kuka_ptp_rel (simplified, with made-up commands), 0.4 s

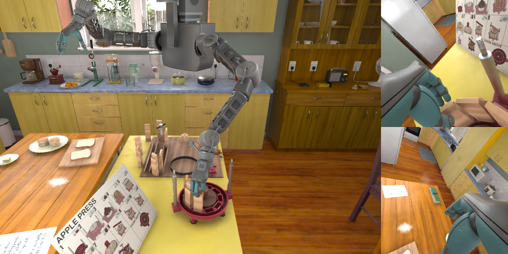R joints 92 43 -63 97 -115 94 -133, 602 -198 1525, 0 0 -100, 100 0 0, 96, tips 15 -12 123, 21 106 124, 4 106 125, -13 107 122. L joints 50 68 -87 73 46 -26 58, 533 566 1027, -3 1 -100, -94 -35 2, 24, tips 15 -27 125, 24 -66 125, 6 -66 126, -10 -41 65. Torso joints 738. Base. Camera 1124 1054 1692, -67 -60 -44, -67 74 0

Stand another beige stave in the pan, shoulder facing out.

L: PTP_REL {A1 1.66, A2 8.13, A3 1.08, A4 16.05, A5 -0.58, A6 -2.91, A7 -4.64}
L: GRIP(31.4)
L: SET_thumb({thumb_x 0.6, thumb_y 3.7, thumb_z -0.1})
L: SET_index({index_x 0.0, index_y -4.5, index_z 0.0})
L: SET_middle({middle_x 0.0, middle_y -3.9, middle_z 0.0})
